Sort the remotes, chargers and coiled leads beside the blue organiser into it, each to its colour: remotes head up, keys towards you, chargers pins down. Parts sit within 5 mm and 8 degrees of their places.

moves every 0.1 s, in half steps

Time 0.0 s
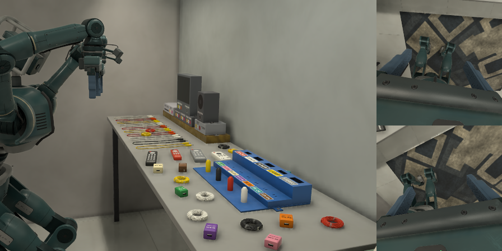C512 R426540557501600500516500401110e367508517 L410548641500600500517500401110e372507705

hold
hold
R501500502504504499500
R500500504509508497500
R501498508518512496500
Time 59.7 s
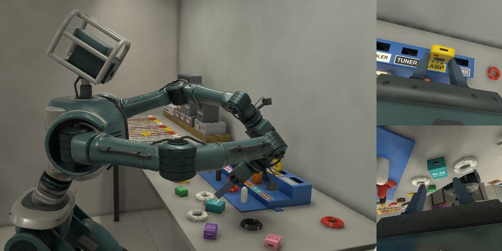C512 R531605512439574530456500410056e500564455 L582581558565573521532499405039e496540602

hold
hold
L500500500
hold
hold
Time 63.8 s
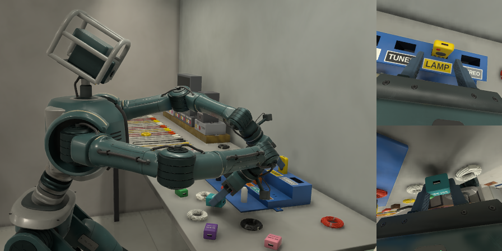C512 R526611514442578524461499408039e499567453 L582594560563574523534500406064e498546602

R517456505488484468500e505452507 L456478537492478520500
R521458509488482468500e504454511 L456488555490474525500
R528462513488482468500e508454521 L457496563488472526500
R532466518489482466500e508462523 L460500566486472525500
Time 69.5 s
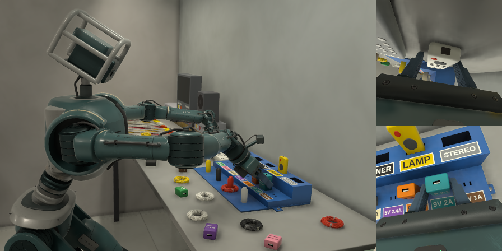C512 R572608546568570523533498406046e504559465 L541617654524569431594500533064e455571676

hold
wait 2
L500500500500500500460
L500500500500500500460
L500500500500500500460
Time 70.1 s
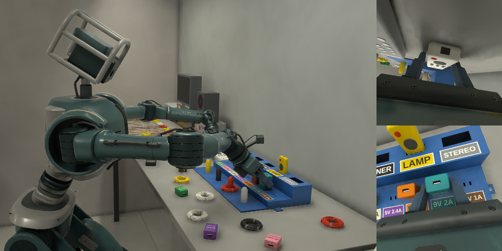C512 R572608546568570523533498406046e504559465 L541617654524569432594500533051e455571676

L500500500500500500460
L500500500500500500490
L500500500500500500490
R497498499 L500498500500502500490
R488486496 L500486500503504501500
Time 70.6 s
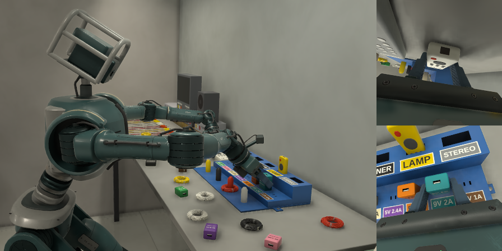C512 R571608546568570523533498406046e504559464 L541617654523569431595500532048e455571676

R475472490 L497470499507508502500
R467456474500502500500 L496454495514514503500
R468450459501504502500 L497448492521522505500
R476460451499514509500 L498448490525526506500
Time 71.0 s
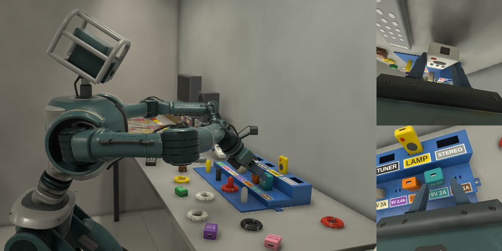C512 R565599540568570521531499405046e501555458 L541608653513577438598500521048e458566674

R484476451495524517500e490472489 L500452487527526505500
R487488454495530521500e496472501 L501454485527526503500e530462478
R487492454495532521500 L503456480526528501500e534460477
R490494455498534522500 L506456475525528499500
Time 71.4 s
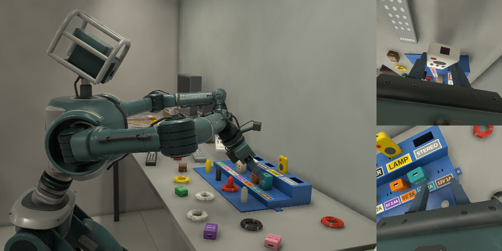C512 R562596529560580505510499401046e500550457 L541598649501588453600500501048e465559670

R490496455499534522500 L507462474525526499500
R490494455501534521500 L509464471527526499500
R488496455501534521500 L510464469526526497500
R489496457502532523500 L511466466526526495500
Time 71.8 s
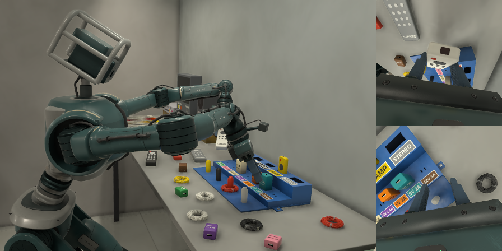C512 R560595520547588492485499401046e499548457 L543591643495596471598500482048e471553664

R489498457504532522500 L512468468525528493500
R489498457506534521500 L514472467525526493500
R489500457506534521500 L515472465524526491500
R489500459508534521500 L516474462524526491500
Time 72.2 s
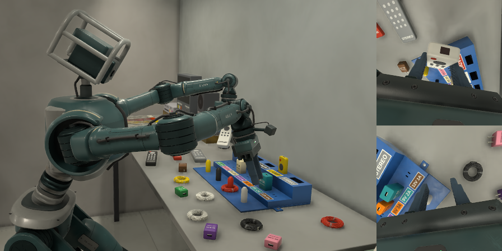C512 R558595511530595487463499407046e499548456 L546585636497599490593499463048e476547659

R489498459509534520500e495496491 L518474461524528489500
R489498459511534519500 L519476459525528487500
R490498461511532517500 L520478461523526487500
R491500463513532517500 L521480458522526485500
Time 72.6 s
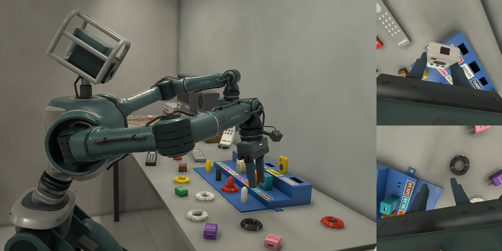C512 R556595503514598489441499419046e498549454 L550580628505600508584500446048e479542653

R491500463514534516500 L523482458522528483500
R491500465514534516500 L523484458521528482500
R491498465514532516500 L523484458519526482500
R492498467516532515500 L524488455519526482500
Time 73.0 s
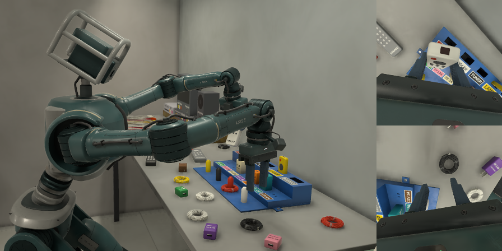C512 R554595496501600498424499435046e496551450 L555577619520596520572499430048e482539649

R493500464517534513500 L526488454518526480500
R494502466519534510500 L526490454516526479500
R496500467519534510500 L528494455516526479500
R497500469519532510500 L528498454515528477500e505490485
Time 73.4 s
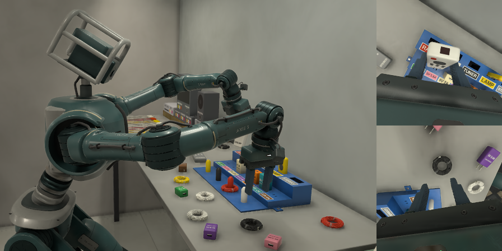C512 R553595488494599513410500456046e492553444 L561576610539588526557500418048e484538645

R496502467521532509500 L530502453515528477500
R497502469520534508500 L531510457513526476500
R499500468521534505500e474506469 L530520459511526477500
R502500470520532503500 L526528471509524478500
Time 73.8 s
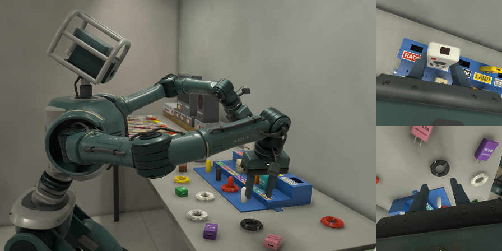C512 R553595482494596529402500479046e488556439 L567579601557578525540500408048e485538643

R501500468520532503500 L520530484508520480500
R503502467522534502500 L512520493504514488500
R505504468522534501500
R505504468523534498500
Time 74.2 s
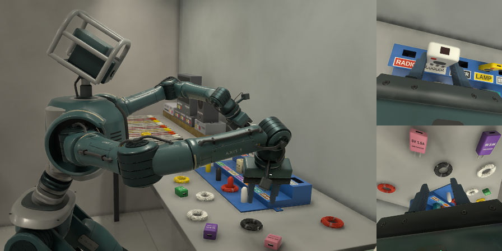C512 R554596475502590544400500503046e481559432 L569582599565573522532499405048e485540644

R505504468523532498500
R507506466520534497500
R507506468520534497500
R509506467521534494500
